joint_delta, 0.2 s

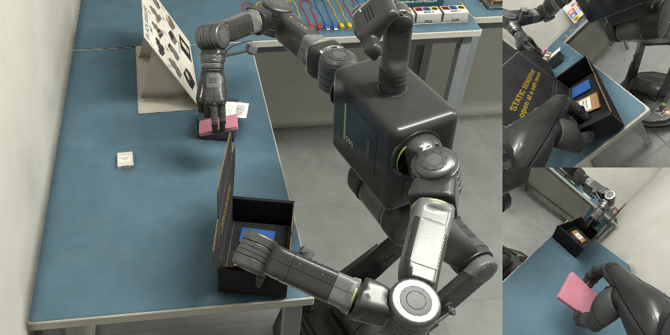R joints 93 87 -74 123 118 -71 -33, 341 -285 154, 0 1 -100, 37 93 0, 51, tips 15 14 124, 24 80 125, 6 81 126, -10 43 56, -22 42 51. L joints 75 51 -67 100 112 -83 -64, 416 172 56, -1 1 -100, 35 94 0, 3, tips 14 -37 124, 25 -54 125, 7 -56 125, -10 -42 56, -22 -41 51. Torso joints 249. Base. Camera 810 1044 1175, -30 -71 -64, -92 38 1

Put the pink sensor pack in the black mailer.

R500500501499499498500485t501515498i500493499m500494499r500500500l500500500 L499487498522478536563497t506464481i494518491m498518490r500500500l500500500 B500500500
